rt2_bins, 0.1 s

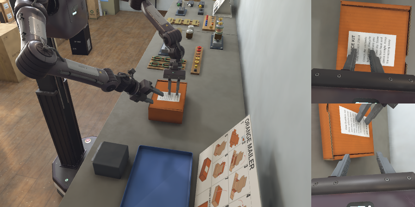R 529 -150 150, 65 44 -62, 69 0 72, 60. L 598 -21 99, 3 -45 -89, -100 0 -4, 28. Base. Camera 687 -1071 851, -13 77 -62, 98 18 1

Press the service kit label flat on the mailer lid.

0 137 110 136 130 129 128 116 129 121 130 130 131 128 189 128 128 128
